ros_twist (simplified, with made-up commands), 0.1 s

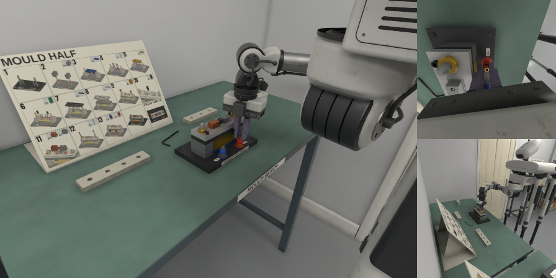R 527 -132 54, 1 0 -100, -96 -27 -1, 13. Base. Camera 137 403 418, 60 -62 -51, -70 -71 4

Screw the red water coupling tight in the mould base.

twist: {linear: {x: 0.000, y: 0.000, z: 0.000}, angular: {x: 0.00, y: 0.00, z: 2.14}}
gripper: {position: 0.013}
cmd_vel: {linear: {x: 0.000, y: 0.000}, angular: {z: 0.00}}
